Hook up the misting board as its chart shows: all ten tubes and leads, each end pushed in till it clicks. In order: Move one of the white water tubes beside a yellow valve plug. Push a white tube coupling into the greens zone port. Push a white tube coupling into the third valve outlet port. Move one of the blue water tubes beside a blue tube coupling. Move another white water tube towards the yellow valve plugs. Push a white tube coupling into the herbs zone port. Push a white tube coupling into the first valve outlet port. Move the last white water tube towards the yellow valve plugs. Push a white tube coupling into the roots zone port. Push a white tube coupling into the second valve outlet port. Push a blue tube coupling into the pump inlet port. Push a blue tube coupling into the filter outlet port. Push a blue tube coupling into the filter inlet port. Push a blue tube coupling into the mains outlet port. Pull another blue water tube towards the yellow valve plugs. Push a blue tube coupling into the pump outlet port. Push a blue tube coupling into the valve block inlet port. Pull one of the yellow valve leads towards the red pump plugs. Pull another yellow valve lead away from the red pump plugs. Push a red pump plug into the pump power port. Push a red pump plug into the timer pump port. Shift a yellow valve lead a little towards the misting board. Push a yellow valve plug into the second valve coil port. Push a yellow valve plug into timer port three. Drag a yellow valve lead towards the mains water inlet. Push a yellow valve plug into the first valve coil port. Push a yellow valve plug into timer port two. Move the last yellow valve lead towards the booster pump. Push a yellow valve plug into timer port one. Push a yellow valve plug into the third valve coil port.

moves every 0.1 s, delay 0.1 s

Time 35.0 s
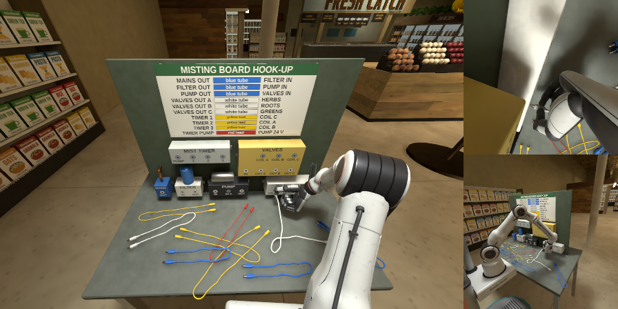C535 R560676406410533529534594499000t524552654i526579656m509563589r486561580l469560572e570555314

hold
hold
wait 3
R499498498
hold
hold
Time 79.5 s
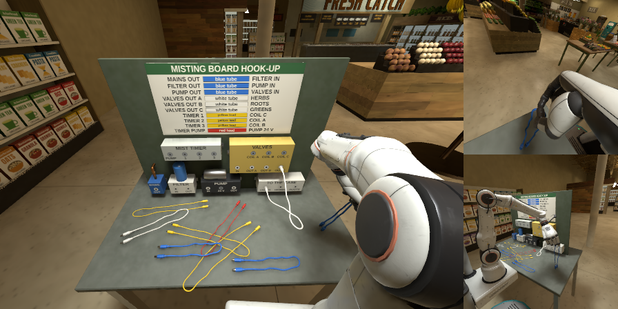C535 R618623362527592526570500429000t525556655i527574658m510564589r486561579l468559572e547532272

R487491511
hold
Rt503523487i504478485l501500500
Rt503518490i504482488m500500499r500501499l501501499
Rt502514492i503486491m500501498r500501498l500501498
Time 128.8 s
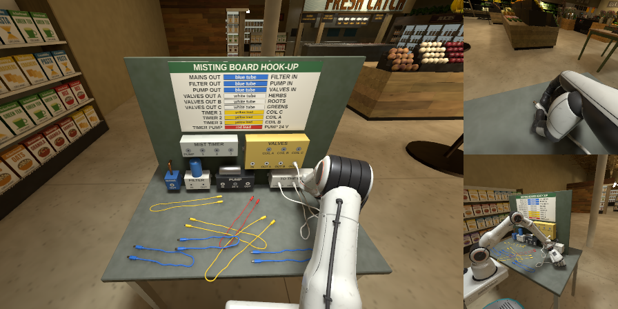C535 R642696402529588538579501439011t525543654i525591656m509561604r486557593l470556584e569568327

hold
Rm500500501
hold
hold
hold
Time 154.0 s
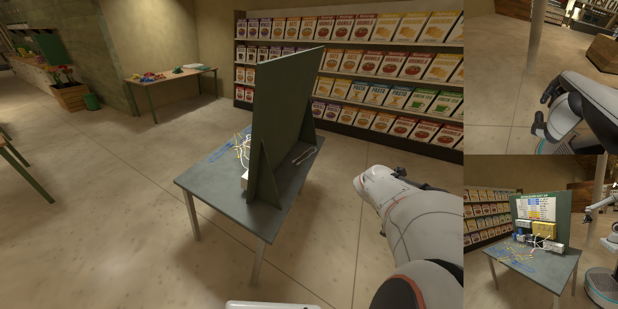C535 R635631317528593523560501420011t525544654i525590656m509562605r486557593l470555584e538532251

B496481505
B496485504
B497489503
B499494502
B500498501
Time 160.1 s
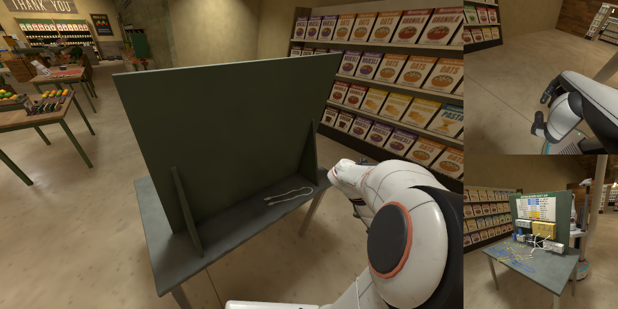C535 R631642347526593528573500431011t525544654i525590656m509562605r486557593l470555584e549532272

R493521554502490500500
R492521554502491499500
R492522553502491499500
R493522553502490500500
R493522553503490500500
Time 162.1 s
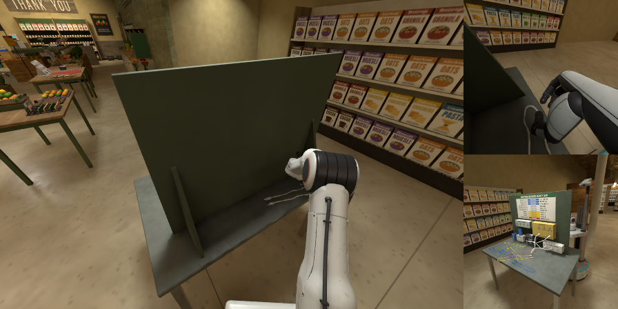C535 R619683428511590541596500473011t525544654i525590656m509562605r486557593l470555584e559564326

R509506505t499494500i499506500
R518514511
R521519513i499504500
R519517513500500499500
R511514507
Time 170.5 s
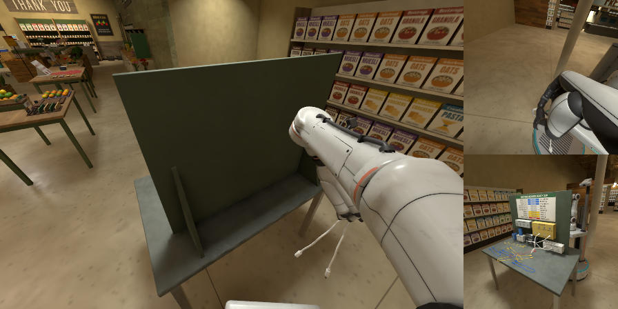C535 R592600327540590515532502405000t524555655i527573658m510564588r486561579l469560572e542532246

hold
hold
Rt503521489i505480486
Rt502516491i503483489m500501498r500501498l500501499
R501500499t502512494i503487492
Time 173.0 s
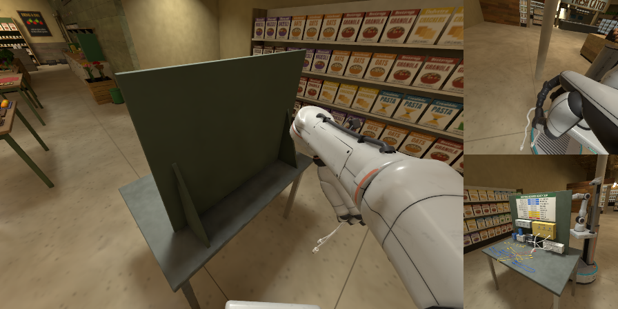C535 R592600326540591513530500404000t528554655i532573658m509564589r485562579l468560572e542532247

B459542452
B457544450
B456546447
B455548445
B453549444
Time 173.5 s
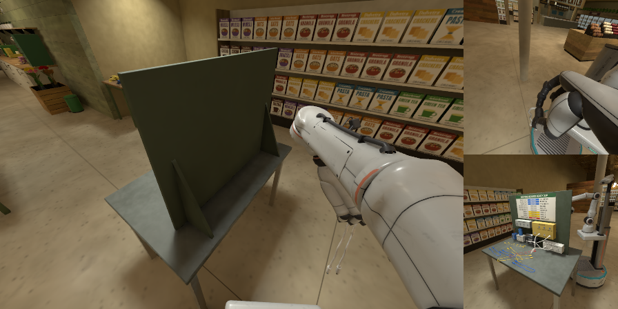C535 R592600326540591513530500404000t528554655i532573658m509564589r485562579l468560572e542532247

B451551442
B450552441
B450553440
B449554439
B448555438
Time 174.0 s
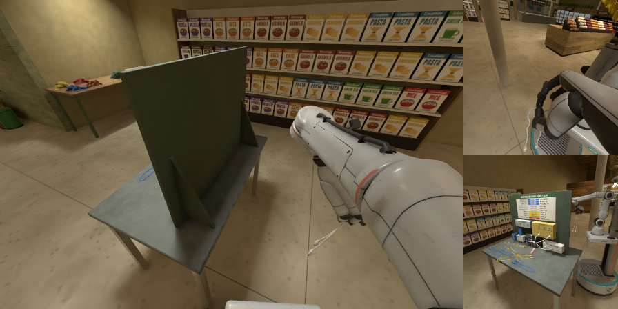C535 R592600326540591513530500404000t528554655i532573658m509564589r485562579l468560572e542532247

B449554439
B449554438
B449555438
B448555438
B449553440
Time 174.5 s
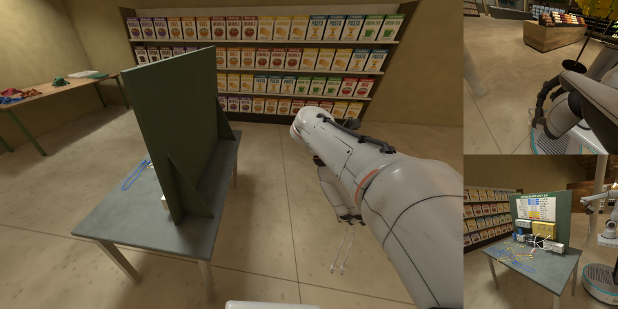C535 R592600326540591513530500404000t528554655i532573658m509564589r485562579l468560572e542532247

B450553440
B451552441
B452550443
B453549444
B455548446
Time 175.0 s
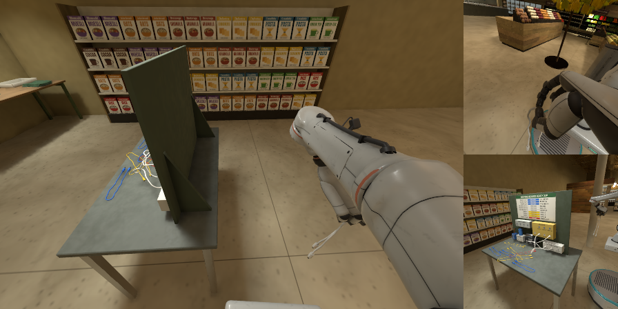C535 R592600326540591513530500405000t528554655i532573658m509564589r485562579l468560572e542532247

B456546448
B458543451
B460541453
B463538456
B465536458
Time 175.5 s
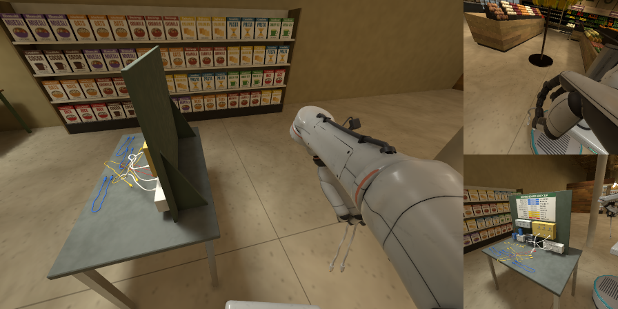C535 R592600326540591513530500405000t528554655i532573658m509564589r485562579l468560572e542532247

B467533461
B470530465
B472528468
Ri498487491 B475525471
Ri497488492 B479521475
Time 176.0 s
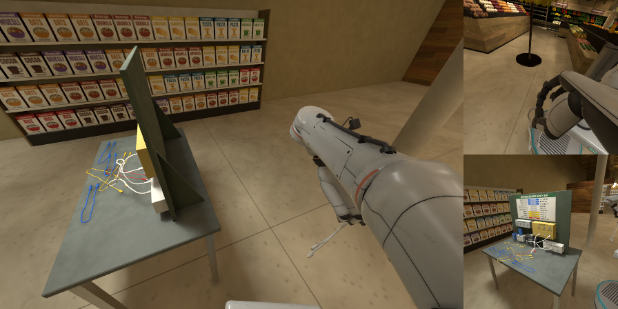C535 R592600326540591513530500404000t526555655i529573658m509564589r485562579l468560572e543532247

Ri500487491 B481519478
B484515482
B487512485
B491509489
Rt498513493i497487491 B495506494
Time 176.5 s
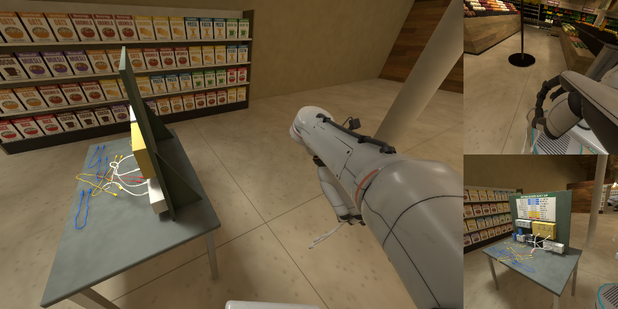C535 R592600326540591513530500405000t528554655i533572658m509564589r485562579l468560572e542532247

Rt498512494i496489492 B498502498
Ri499488492
Rt502513493i503486491
Rt501512494i502487492
hold
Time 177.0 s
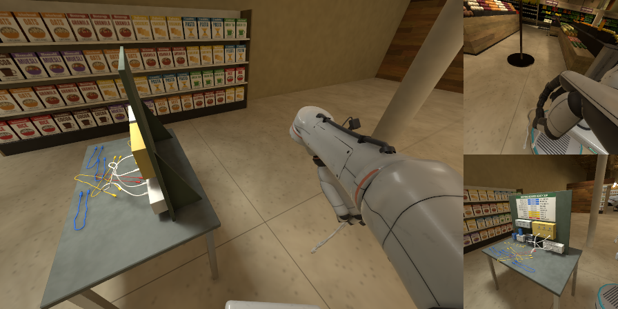C535 R592600326540591513530500404000t526554655i529573658m509564589r485562579l468560572e542532247

hold
Rt499512494
hold
hold
hold
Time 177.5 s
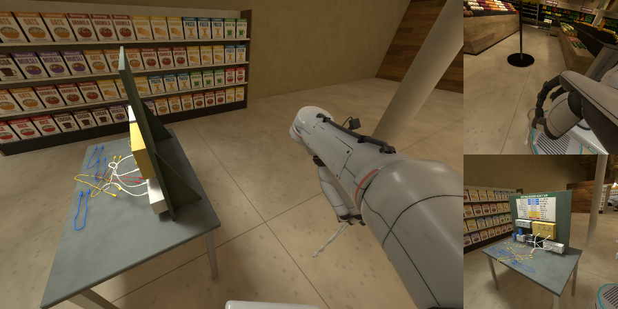C535 R592600326540591513530500404000t527554655i532573658m509564589r485562579l468560572e542532247

hold
hold
B501503503
B502509508
B502516514
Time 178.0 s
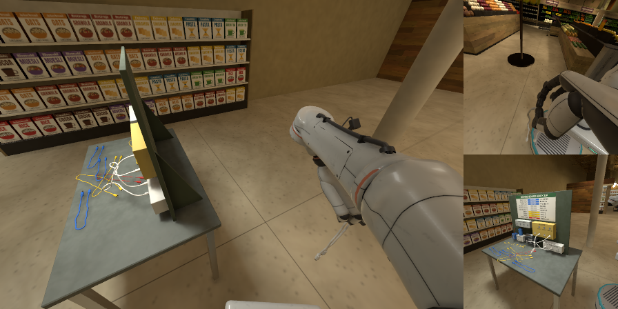C535 R592600326540591513530500405000t527554655i532573658m509564589r485562579l468560572e542532247

B503523520
B505529525
B506535531
B506541537
B506546542
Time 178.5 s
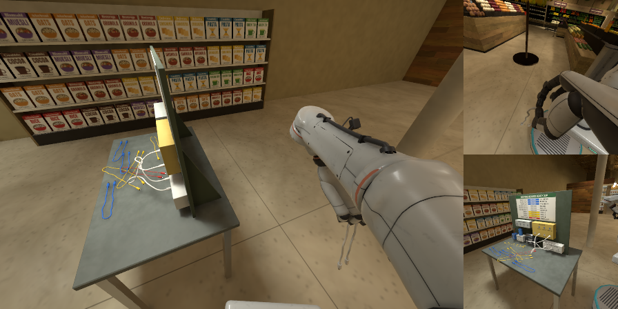C535 R592600326540591513530500404000t527554655i532572658m509564589r485562579l468560572e542532247

B507551546
B508556550
B508560554
B508564557
B508567560
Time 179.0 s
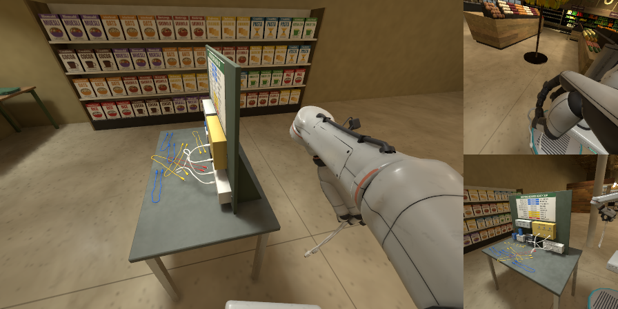C535 R592600326540591513530500404000t527554655i532572658m509564589r485562579l468560572e542532247

B509569563
B509570563
B509572565
B508573565
B509572564
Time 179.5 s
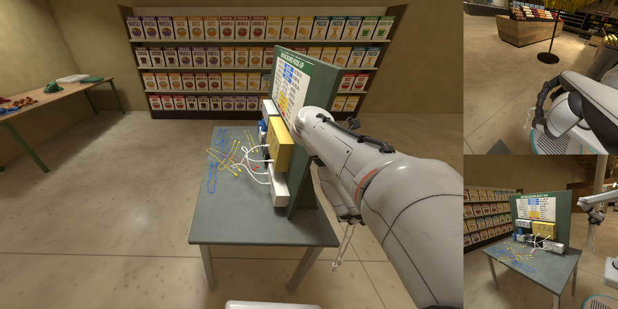C535 R592600326540591512529500404000t527554655i532572658m509564589r485562579l468560572e542532247

B509570563
B509569562
B508567560
B508564558
B508560555
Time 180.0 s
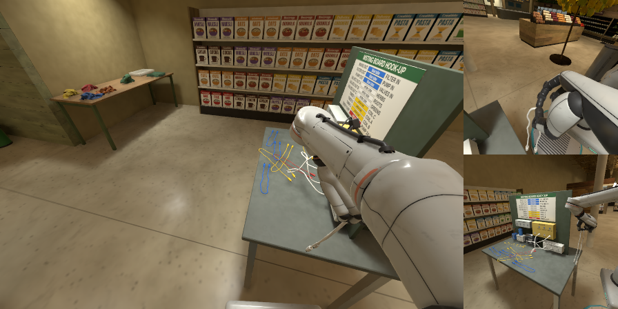C535 R592600326541591512529500404000t527554655i532572658m509564589r485562579l468560572e543532247

B507555550
B507551546
B507546541
B506541536
B505535531
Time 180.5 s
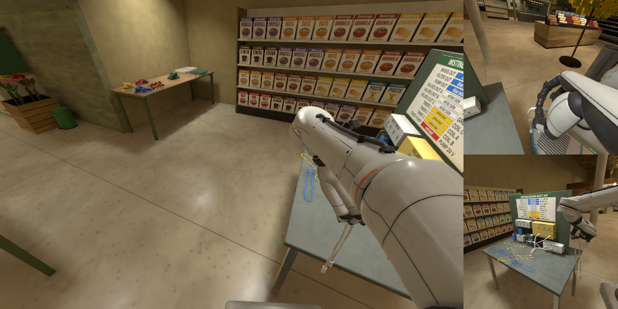C535 R592600326541590512530500404000t527554655i532572658m509564589r485562579l468560572e543532247

B504528526
B504521520
Rt499515492i498486490 B503515514
B501508507
Rt499513493i499487491
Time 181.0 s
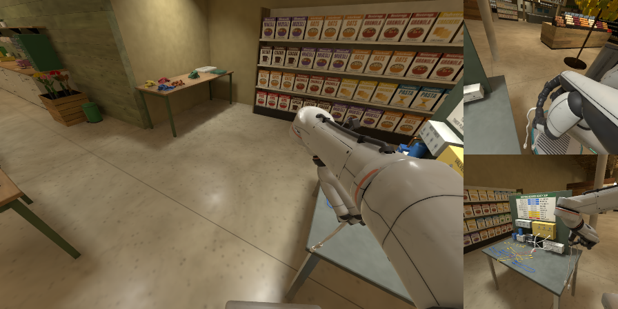C535 R592600326541590513529500404000t525554655i528573658m509564589r485562579l468560572e543532247

Rt501516492i502485490
Rt501515492
Rt501512494i502488492
hold
hold
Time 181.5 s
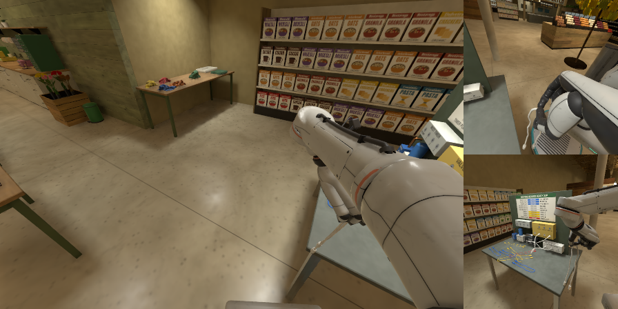C535 R592600326540591513530500404000t524554655i527573658m509564589r485562579l468560572e542532247

hold
hold
hold
hold
hold
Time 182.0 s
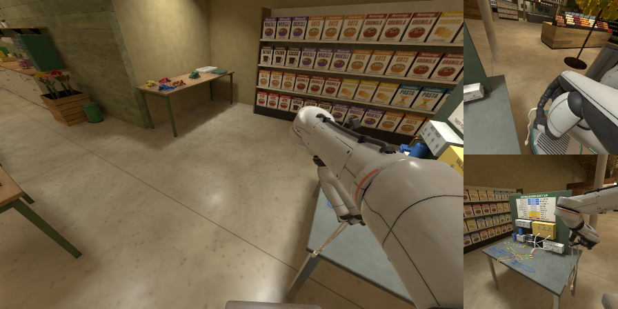C535 R592600326540591513530500404000t524554655i527573658m509564589r485562579l468560572e542532247

hold
hold
B501502497
B504507491
B507512485
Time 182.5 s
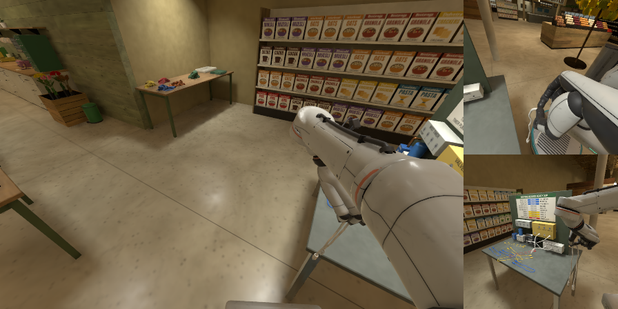C535 R592600326540591513530500404000t524554655i527573658m509564589r485562579l468560572e542532247

B510517478
B512522471
B515527464
B518532458
B521536452
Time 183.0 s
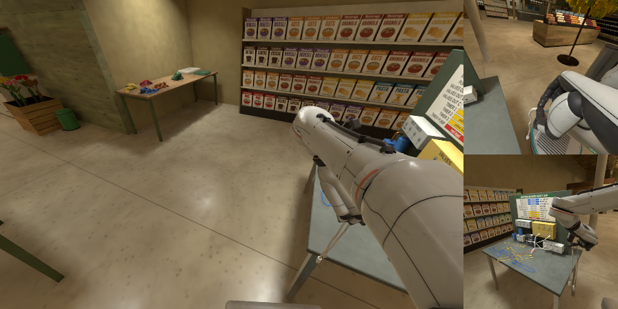C535 R592600326540591513530500405000t524554655i527573658m509564589r485562579l468560572e542532247

B523540447
B526544441
B529547436
B531550432
B532553428
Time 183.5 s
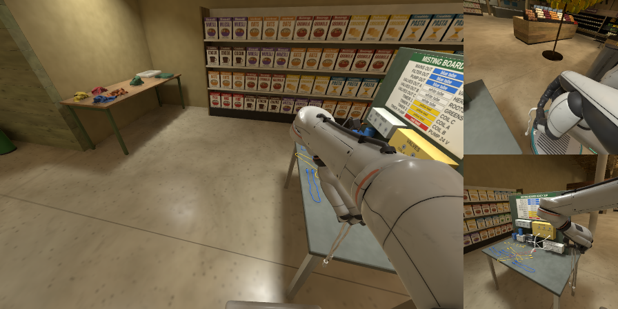C535 R592600326540591513530500405000t524554655i527573658m509564589r485562579l468560572e542532247

B534555425
B535557422
Rt502513493i503486491 B537559419
Rt501512494i502488492 B538560418
B539562416
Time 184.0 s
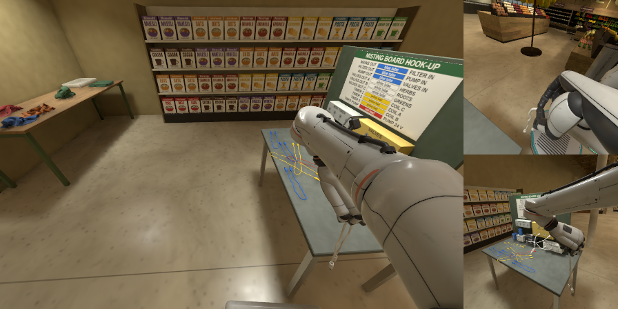C535 R592600326540591513530500405000t524554655i526573658m509564589r485562579l468560572e542532247

B539562416
B539562415
B539561416
B538560418
B537559418
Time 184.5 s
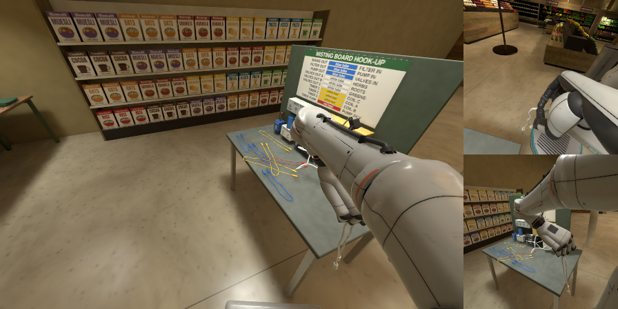C535 R592600326540591513530500405000t524554655i527573658m509564589r485562579l468560572e542532247

B536557421
B534556424
B533554427
B531551431
B529547436
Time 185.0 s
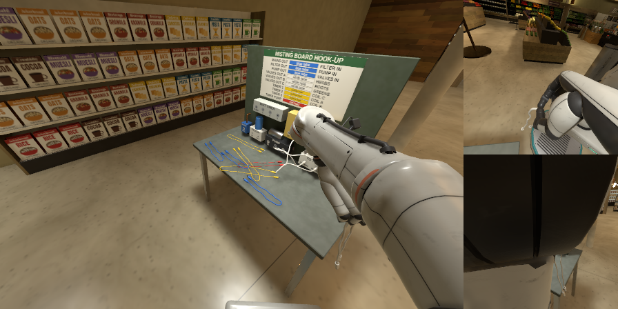C535 R592600326540591513530500404000t524554655i527573658m509564589r485562579l468560572e543532247

B527544440
B525541444
B522538449
B519533456
B516528463
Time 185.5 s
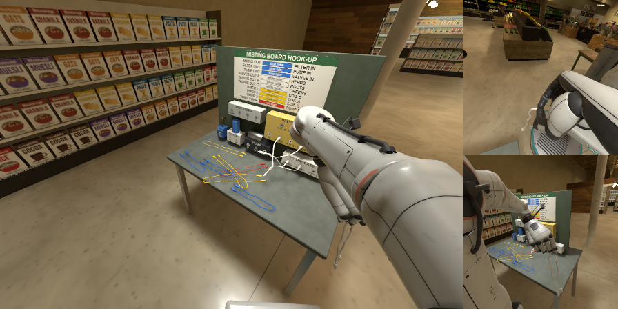C535 R592600326540591513530500404000t524554655i527573658m509564589r485562579l468560572e543532247

B513523469
B510519475
B507514482
B505509489
B502503495
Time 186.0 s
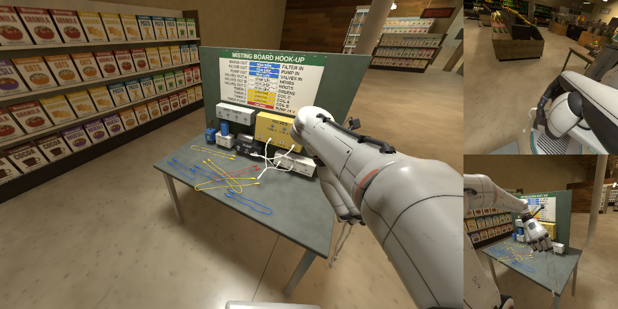C535 R592600326540591513530500404000t524554655i527573658m509564589r485562579l468560572e543532247

hold
hold
hold
hold
hold
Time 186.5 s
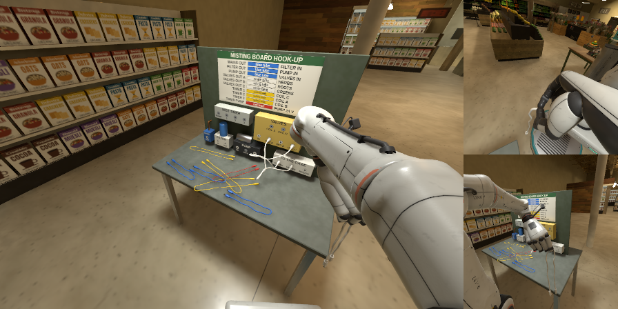C535 R592600326540591513530500404000t524554655i527573658m509564589r485562579l468560572e542532247

hold
hold
hold
hold
hold
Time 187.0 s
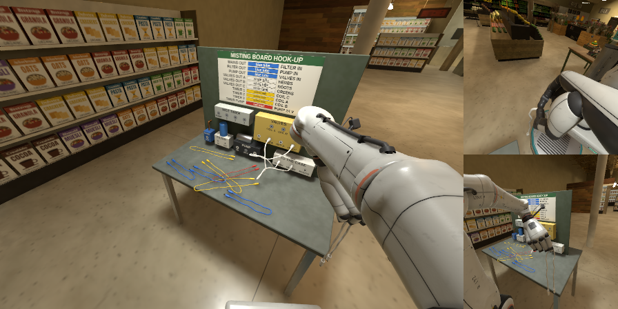C535 R592600326540591513530500404000t524554655i527573658m509564589r485562579l468560572e542532247

B501502498
B504507494
B507513489
B511520484
B514527478
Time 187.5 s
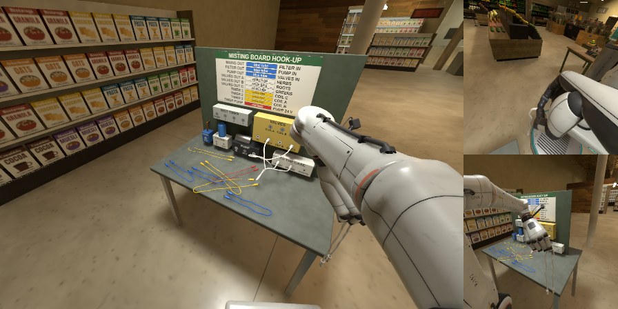C535 R592600326540591513530500405000t524554655i527573658m509564589r485562579l468560572e542532247

B518533473
B521538468
B525544463
B527548460
B529551457
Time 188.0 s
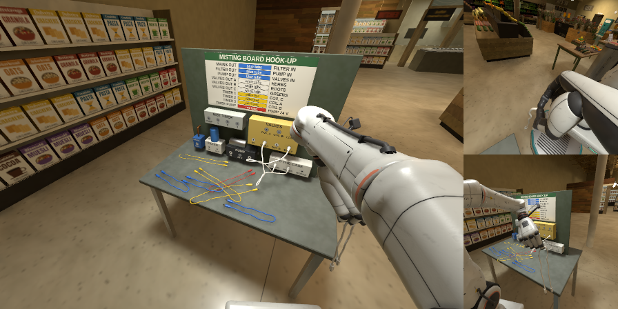C535 R592600326540591513530500405000t524554655i527573658m509564589r485562579l468560572e542532247

B532555454
B534558452
B535560449
B535561448
B536562448
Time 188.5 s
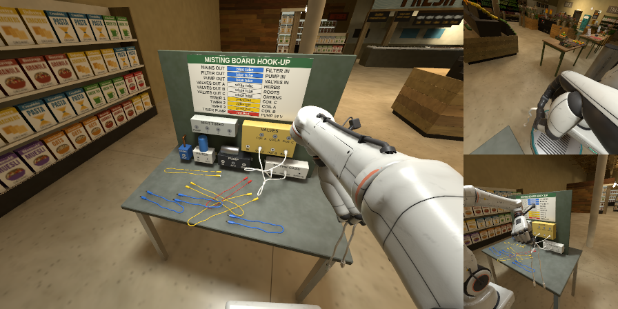C535 R592600326540591513530500404000t524554655i527573658m509564589r485562579l468560572e542532247

B536562448
B536562448
B534559450
B533558451
B532555454
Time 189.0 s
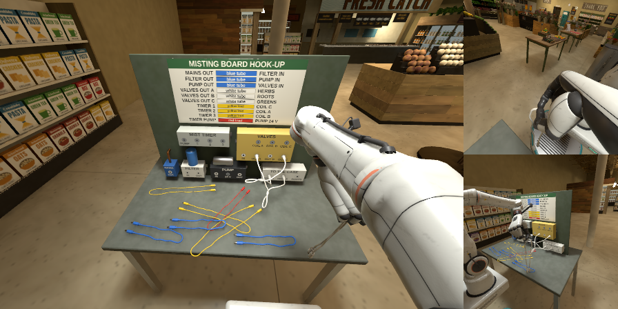C535 R592600326540591513530500404000t524554655i527573658m509564589r485562579l468560572e542532247

B529550458
B526546461
B523542465
B520536470
B517530474
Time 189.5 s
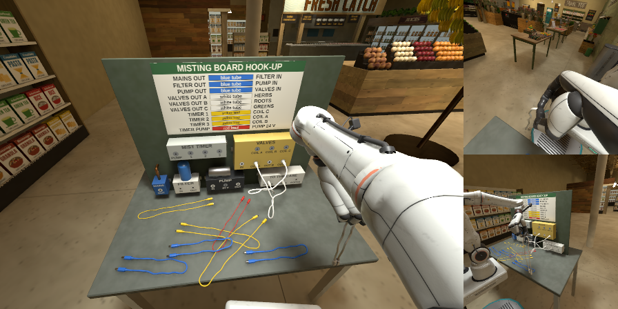C535 R592600326541591513530500404000t524554655i527573658m509564589r485562579l468560572e543532247

B514525479
B510519485
B506512491
hold
hold
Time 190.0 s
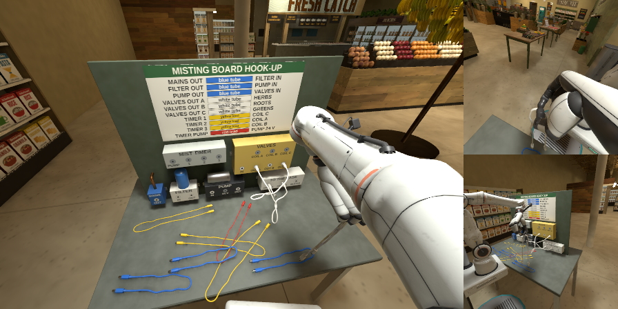C535 R592600326541591513530500404000t524554655i527573658m509564589r485562579l468560572e543532247

hold
hold
hold
hold
hold
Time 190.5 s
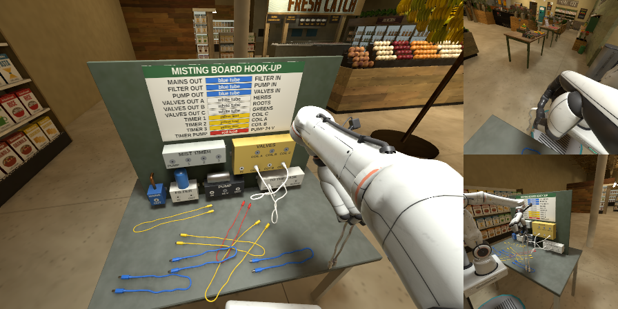C535 R592600326540591513530500404000t524554655i527573658m509564589r485562579l468560572e542532247

hold
hold
hold
hold
hold
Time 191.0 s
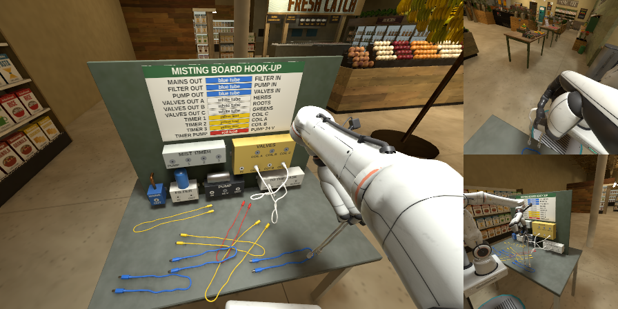C535 R592600326540591513530500404000t524554655i527573658m509564589r485562579l468560572e542532247

hold
R511492506502504500500
R522484513505508499500
R533477522507510499500t502514492i503485490
R540473527508511498500t503517491i504483489
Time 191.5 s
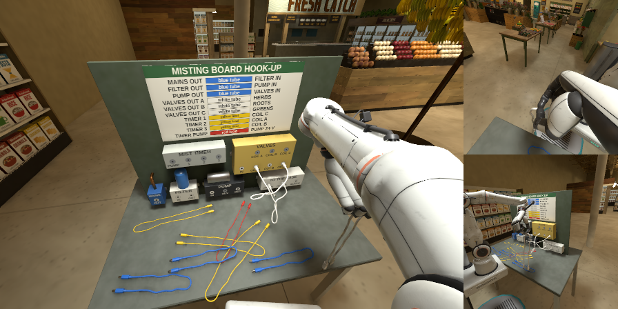C535 R600594331542590514520506402000t524554655i527573658m509564589r485562579l468560572e542531254

R543472530510513496500t503519490i504481487
R541474532510512494500t503521488i504479485
R535478532507505489500t504524486i505477483
R530483531504497485500t504525485i505476482
R520488524500486484500
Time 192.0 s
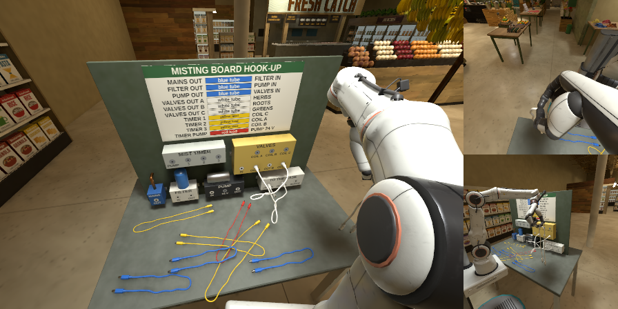C535 R621581349555581519508517402000t524555655i527573658m509564589r485562579l468560572e547532272

R513492517496478484500
R509495513495475484500
R508496512494474485500
R507497512494474486500
R507498511494474486500
